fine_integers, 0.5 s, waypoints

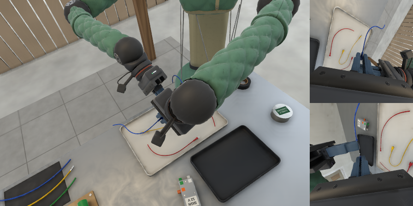R 951 -76 172, 51 64 -57, -34 -46 -82, 4. L 993 -95 175, -34 -46 -82, -48 -66 57, 9. Camera 1321 27 671, -59 -24 -77, -20 97 -15
95135,-7621,17218,-20925,7042,-3937,356,99325,-9452,17477,24267,-7937,-2582,898

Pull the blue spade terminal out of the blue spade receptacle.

93635,-6592,17156,-20931,7028,-3926,32,99355,-9458,17480,24273,-7927,-2544,34
